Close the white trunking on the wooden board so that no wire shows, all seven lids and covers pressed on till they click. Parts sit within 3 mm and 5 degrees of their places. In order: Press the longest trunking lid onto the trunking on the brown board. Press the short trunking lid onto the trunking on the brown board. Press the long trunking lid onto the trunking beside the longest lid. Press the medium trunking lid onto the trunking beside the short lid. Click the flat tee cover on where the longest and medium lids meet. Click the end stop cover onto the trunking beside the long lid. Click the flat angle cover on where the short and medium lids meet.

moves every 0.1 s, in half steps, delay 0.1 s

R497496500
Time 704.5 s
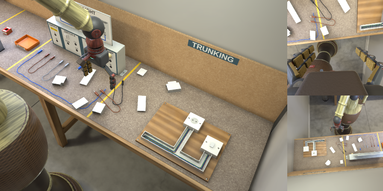C549 R459713452499600500579501439132e391571421

B501496500
B505486500
R500498497 B510472500
B516458500
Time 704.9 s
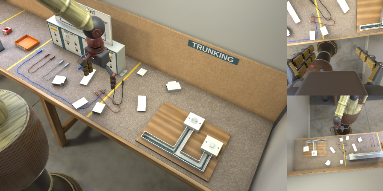C549 R461712452500600499579500439132e393571420

B519448500
B522441500
B522439501
B522441501
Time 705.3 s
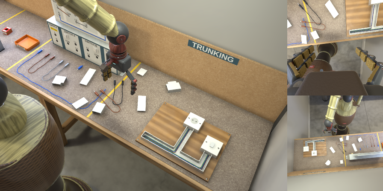C549 R484713444499600500579501439132e413571414

B519447500
B516457500
B511469500
B506484500
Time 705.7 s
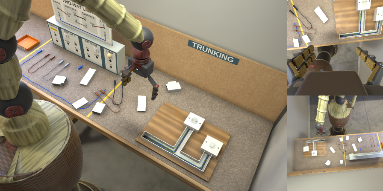C549 R504713438499600500579501439132e434570407

hold
hold
hold
hold
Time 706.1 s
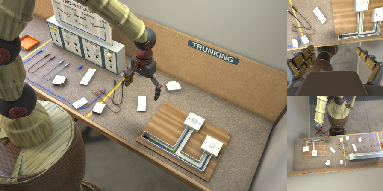C549 R505712438499600500579500439132e437570406

hold
R491506512500500500460
R472512529500498500460
R446526557500496500460
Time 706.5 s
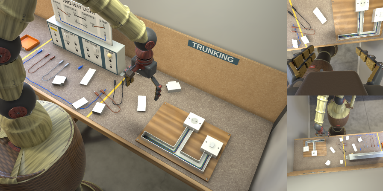C549 R506713438499600500579501439132e438571406

R430538580500494500500
R418548594502492499460
R418550597502492499460
R418552597503490500460
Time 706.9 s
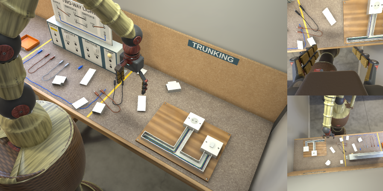C549 R494721452499600499581500442116e437573414

R418550597503490500460
R418552597504490502500
R418550597504490502500
R418550597503488500500
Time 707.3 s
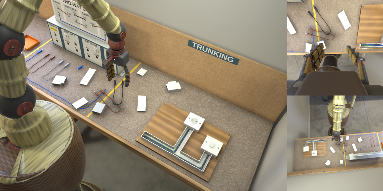C549 R478732472500600499585499447079e436578427

R418550597503488500500
R418550597503488500500
R418550597504488502500
R420550595504488502500
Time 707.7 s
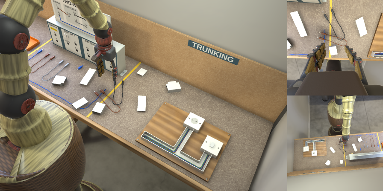C549 R460744494501600499589499455067e432585443

R420552595504490502500
R421552594503490500500
R421554594501490502500
R423558593501490502500
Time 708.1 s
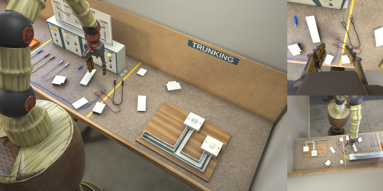C549 R444755513501600499592499461067e426595459

R426562591504490502500
R431570584504492502500
R440572572504494502500
R460562546503496500500
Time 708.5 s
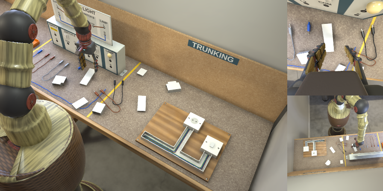C549 R430769531500600499594499467067e419609473

R480544523
R495522506
hold
hold
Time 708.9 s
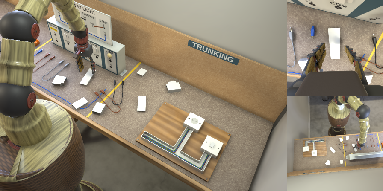C549 R425777536500600499595499468067e416619480

R500496497501498502500
hold
hold
hold
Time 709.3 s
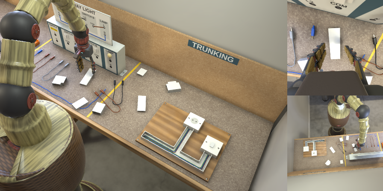C549 R426777536500600500595500469067e416619480

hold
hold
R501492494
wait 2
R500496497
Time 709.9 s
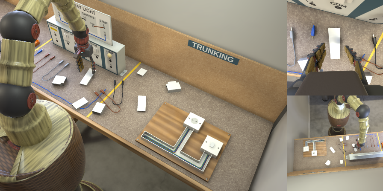C549 R426777536500600500595500469067e416618480

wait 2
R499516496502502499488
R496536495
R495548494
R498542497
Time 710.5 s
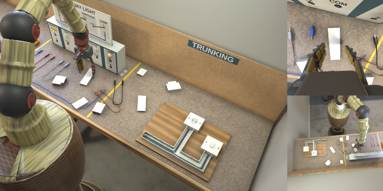C549 R425780536500600500595500468067e416621481

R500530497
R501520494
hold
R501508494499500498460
